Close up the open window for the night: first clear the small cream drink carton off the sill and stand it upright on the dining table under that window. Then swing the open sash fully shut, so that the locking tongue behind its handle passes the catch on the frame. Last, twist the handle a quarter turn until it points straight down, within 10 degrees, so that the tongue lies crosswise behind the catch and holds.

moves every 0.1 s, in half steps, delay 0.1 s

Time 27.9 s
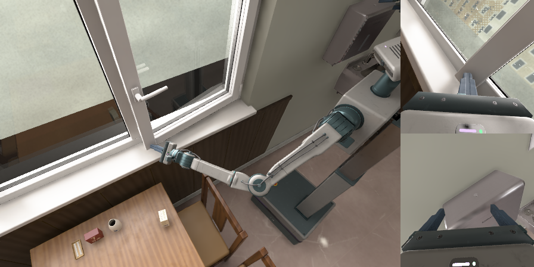C554 R748628559469544584593534517110e841649489 L442746410410507543530439573000e574733352

L476496538498504492500
L478496534499504494500
L480496533500504496500
L481498530500502496500
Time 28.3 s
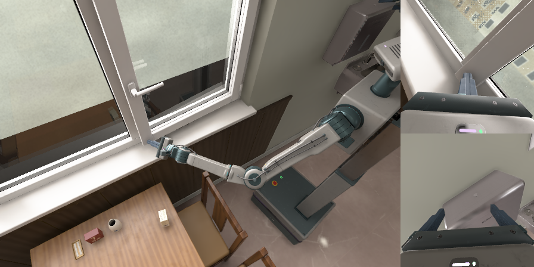C554 R748628559469544584593534517110e841649489 L437745417412512546529438573000e570735362

L484496528500502496500
L485496525500502496500
L486496524
L487496522501502497500
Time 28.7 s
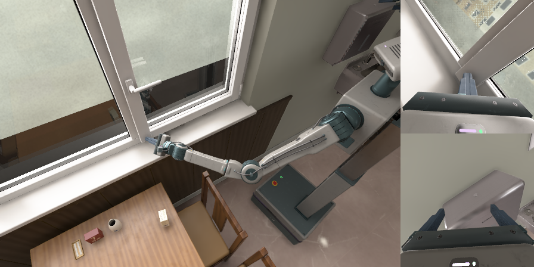C554 R748628559469544584593534517110e841649489 L434746421413515547529438573000e568736370

L492496521
L495496515
hold
L496494509
